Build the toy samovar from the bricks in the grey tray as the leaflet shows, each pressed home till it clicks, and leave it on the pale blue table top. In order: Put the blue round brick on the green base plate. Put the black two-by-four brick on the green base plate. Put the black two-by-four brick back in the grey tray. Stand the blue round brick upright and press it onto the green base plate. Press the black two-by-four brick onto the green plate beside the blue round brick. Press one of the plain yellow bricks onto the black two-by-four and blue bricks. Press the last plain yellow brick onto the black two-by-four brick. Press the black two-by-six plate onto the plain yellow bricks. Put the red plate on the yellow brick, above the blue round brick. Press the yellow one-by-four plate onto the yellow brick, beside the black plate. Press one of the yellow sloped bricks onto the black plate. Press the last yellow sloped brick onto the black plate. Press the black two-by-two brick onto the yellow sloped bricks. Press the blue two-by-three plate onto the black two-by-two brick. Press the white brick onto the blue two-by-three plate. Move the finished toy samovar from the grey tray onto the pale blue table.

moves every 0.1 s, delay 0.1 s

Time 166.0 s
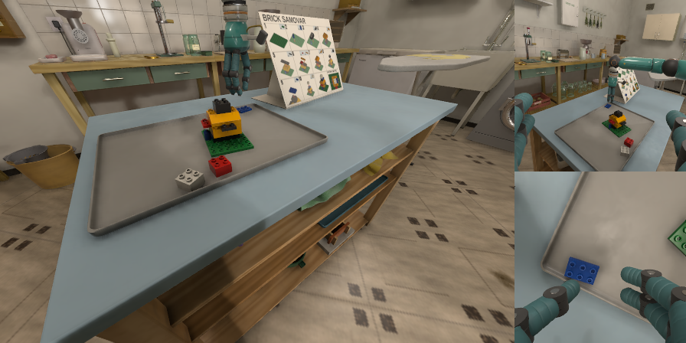C538 R486529388500600500454500411040t500471646i512528647m488528647e547467343 L419462245531507595595496469126t500575645i512426647m488426647e410512139 E454538

R502515512501518500500
R501515507500509500500
R501508503
R500502500501501500500
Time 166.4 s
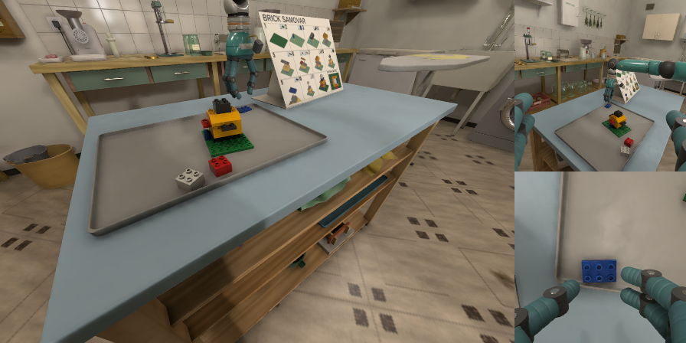C538 R487534394500600499430500429040t500471646i512528647m488528647e542470343 L419462245531507595595496469126t500575645i512426647m488426647e410512139 E454538

hold
R501500500500500500500
R500505500t500502500i500498500m500498500
R498515500500500501500t500506499i500495499m500495499
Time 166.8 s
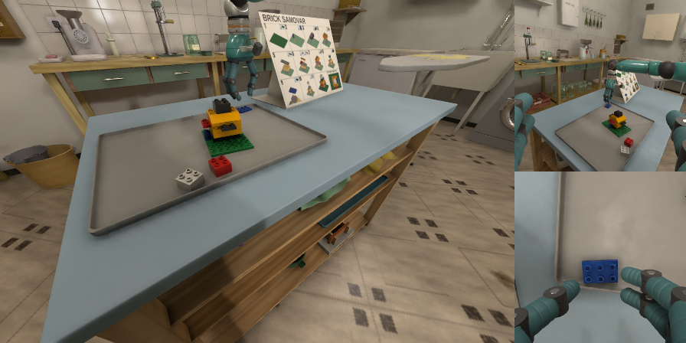C538 R487535394500600500429500430040t500471646i512528647m488528647e542470343 L419462245531507595595496469126t500575645i512426647m488426647e410512139 E454538

R497520501500500502500t500502499i500497499m500498499
R499518501t500501500i500499500m500499500
R500512500
R500506500t500499501m500501501
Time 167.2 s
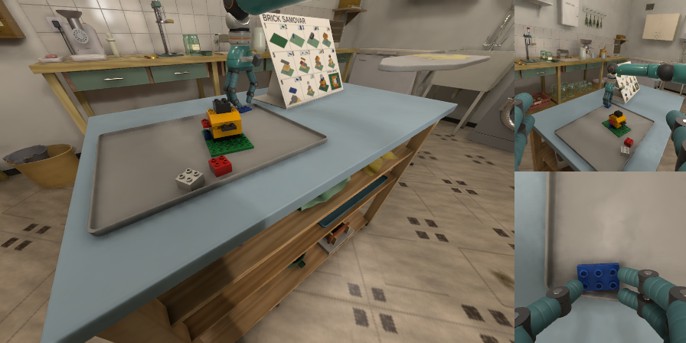C538 R486542394498600500429498430033t500474645i512525646m488525646e541473342 L419462245531507595595496469126t500575645i512426647m488426647e410512139 E454538

hold
hold
hold
Rt500506500i500495500m500495500
hold
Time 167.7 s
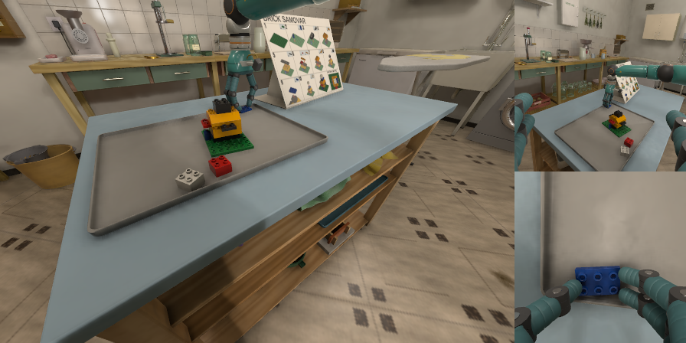C538 R486543394498600500429499430035t500473646i512526647m488526647e541474342 L419462245531507595595496469126t500575645i512426647m488426647e410512139 E454538

Rt500506500i500495500m500494500
Rt500506500i500494500m500494500
Rt500506500i500494500m500494500
Rt500506500i500494500m500499500
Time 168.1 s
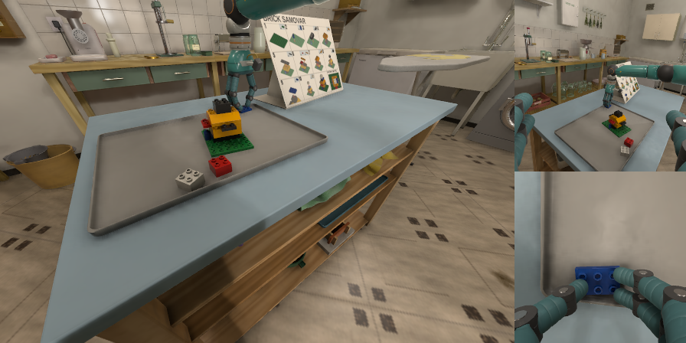C538 R486543394498600500429499430023t500480646i512520647m488520647e541474342 L419462245531507595595496469126t500575645i512426647m488426647e410512139 E454538

Rt500501499i500494499
Rt500507497i500495498m500495498
Rt500516493i500488495m500488496
Rt500524490i500482493m500482494
R500496499t500523490i500483493m500483494
R500486498500499500500t500520492i500485495m500485495
R498476489500493500500t500519492i500486495m500486495
